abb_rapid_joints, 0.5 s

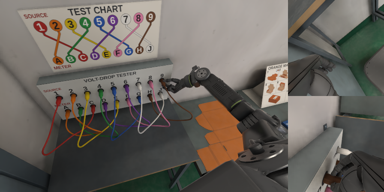R joints 20 54 -15 73 104 -58 119, 578 -382 1081, 73 69 4, -2 9 -100, 11, tips 6 29 103, 17 51 104, 3 54 105, -8 36 47, -19 36 42. L joints -52 5 0 115 0 -46 0, 121 222 793, -34 7 -94, -94 4 34, 81, tips 13 10 103, 18 -89 104, 3 -90 105, -11 -90 102, -24 -88 86. Torso joints 903. Base. Head -26 47. Camera 116 -36 1574, 62 -30 -73, -43 -90 0
T_ROB_R: MoveAbsJ [20.0,53.5,-14.9,73.5,104.2,-58.1,118.5], vmax, fine, tool0;
T_ROB_R: g_MoveTo 11.2;
T_ROB_R: Set_thumb [6.2,28.7,102.8];
T_ROB_R: Set_index [17.0,50.7,104.2];
T_ROB_R: Set_middle [2.9,54.2,105.1];
T_ROB_R: Set_ring [-8.2,35.9,46.9];
T_ROB_R: Set_little [-18.5,35.5,42.3];
T_ROB_L: MoveAbsJ [-51.7,4.8,-0.1,114.5,0.2,-45.8,0.3], vmax, fine, tool0;
T_ROB_L: g_MoveTo 80.6;
T_ROB_L: Set_thumb [12.8,10.4,103.3];
T_ROB_L: Set_index [17.7,-89.2,104.2];
T_ROB_L: Set_middle [3.4,-89.6,105.3];
T_ROB_L: Set_ring [-10.5,-90.1,102.1];
T_ROB_L: Set_little [-23.7,-88.0,85.7];
Set_torso [903.5];
Set_base [0.0,0.0,0.0];
Set_head [-25.7,47.0];

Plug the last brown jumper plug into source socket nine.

T_ROB_R: MoveAbsJ [15.4,55.3,-13.0,78.5,104.9,-55.6,120.0], vmax, fine, tool0;
T_ROB_R: g_MoveTo 0.0;
T_ROB_R: Set_thumb [17.6,63.2,83.3];
T_ROB_R: Set_index [16.7,33.4,96.6];
T_ROB_R: Set_middle [4.2,34.7,95.6];
T_ROB_R: Set_ring [-8.3,35.1,47.6];
T_ROB_R: Set_little [-18.3,35.6,42.2];
T_ROB_L: MoveAbsJ [-52.0,5.0,0.0,114.5,0.4,-45.4,0.3], vmax, fine, tool0;
Set_base [0.6,-0.1,0.1];
